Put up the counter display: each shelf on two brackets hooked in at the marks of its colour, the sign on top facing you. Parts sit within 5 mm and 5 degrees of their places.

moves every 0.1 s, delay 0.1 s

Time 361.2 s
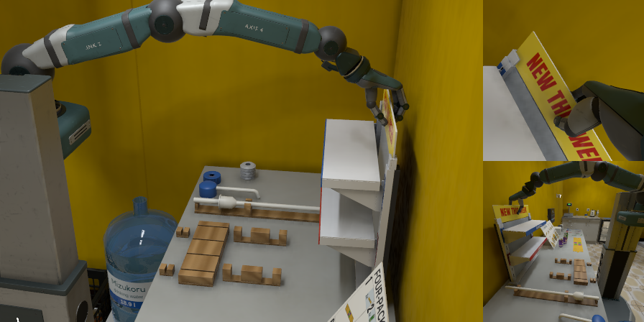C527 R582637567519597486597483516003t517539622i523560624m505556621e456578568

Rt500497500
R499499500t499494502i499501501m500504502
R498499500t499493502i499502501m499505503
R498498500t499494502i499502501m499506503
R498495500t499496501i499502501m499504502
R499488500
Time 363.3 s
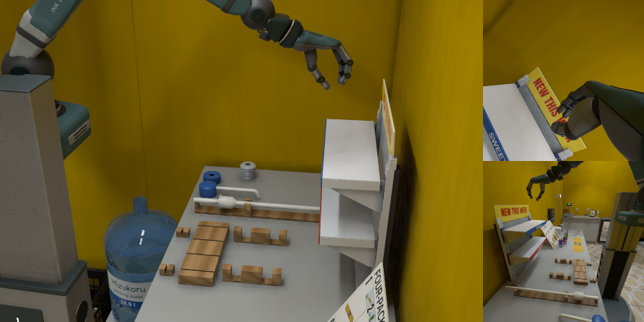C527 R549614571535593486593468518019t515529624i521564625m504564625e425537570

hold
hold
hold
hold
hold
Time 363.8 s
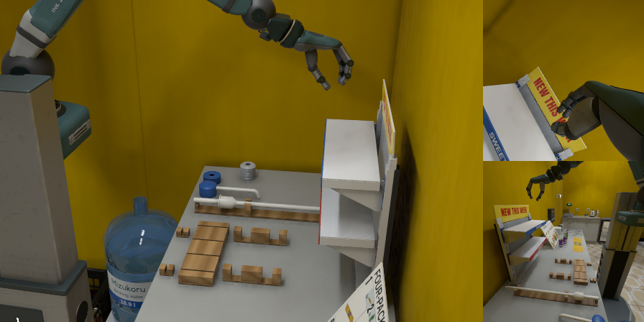C527 R549614571534593486593468518019t515529624i521564625m504564625e425537570

hold
hold
hold
hold
hold
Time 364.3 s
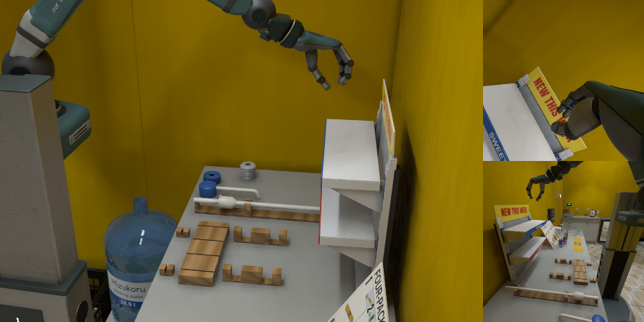C527 R549614571534593486593468518019t515529624i521564625m504564625e425537570

done
